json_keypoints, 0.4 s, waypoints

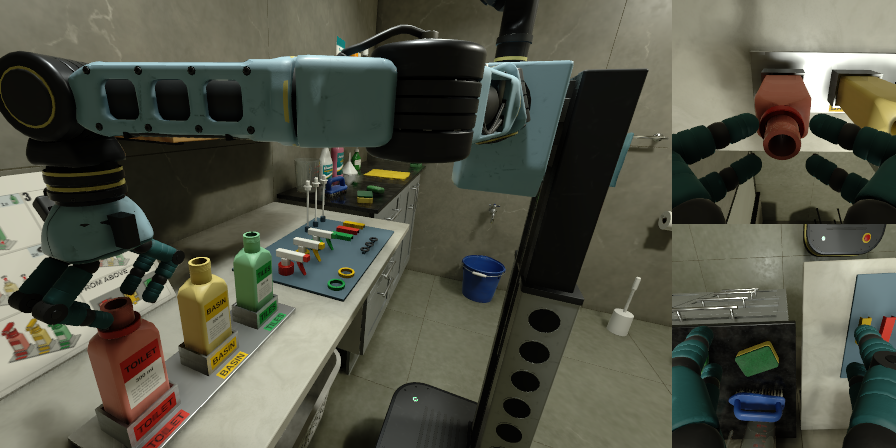R 348 -346 255, 0 0 -100, 0 100 0, 112, tips 19 -66 131, 19 66 131, -19 66 131, -19 -66 131. L 400 636 159, -1 0 -100, 4 -100 0, 34, tips 19 25 109, 19 -25 109, -19 -25 109, -19 25 109. Base. Camera 70 795 376, 39 -86 -34, -90 -43 4
{"right": {"points": [348.4, -346.0, 375.1, 348.1, -411.9, 255.1, 348.1, -280.2, 255.1], "thumb": [18.6, -65.9, 131.2], "index": [18.6, 65.7, 131.2], "middle": [-18.6, 65.7, 131.2], "ring": [-18.6, -65.7, 131.2]}, "left": {"points": [401.3, 635.5, 278.6, 401.4, 609.0, 158.6, 399.5, 662.6, 158.7], "thumb": [18.6, 24.9, 109.1], "index": [18.6, -24.9, 109.1], "middle": [-18.6, -25.1, 109.3], "ring": [-18.6, 25.1, 109.3]}, "base": [0.0, 0.0, 0.000]}

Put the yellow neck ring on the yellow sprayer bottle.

{"right": {"points": [347.9, -346.9, 375.0, 347.7, -412.7, 254.9, 347.7, -281.0, 255.0]}, "left": {"points": [383.9, 547.1, 304.9, 385.4, 520.1, 184.8, 383.5, 574.2, 184.9], "index": [18.6, -25.8, 108.8], "middle": [-18.6, -25.8, 109.0], "ring": [-18.6, 25.2, 109.2]}}
